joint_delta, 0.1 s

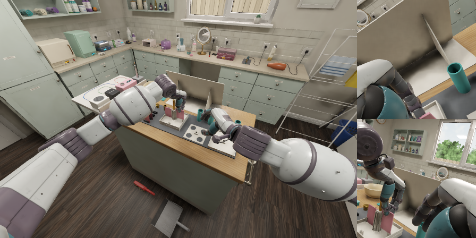R joints 42 59 -49 140 8 -61 84, 570 -124 203, 43 37 -83, 90 -7 43, 50, tips 22 23 153, 30 93 155, 6 94 154. L joints 68 26 -59 92 42 -70 30, 783 -9 129, 3 -2 -100, -90 42 -4, 0, tips 22 -48 153, 30 -67 154, 6 -68 154. Torso joints 552. Base. Head 0 43. Camera 133 0 648, 73 0 -68, 0 -100 0

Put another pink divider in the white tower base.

R500500500500500500500501t500499500i500500500m500500500 L500500500500500500500500t501490497i500507497m500503498 B500500500
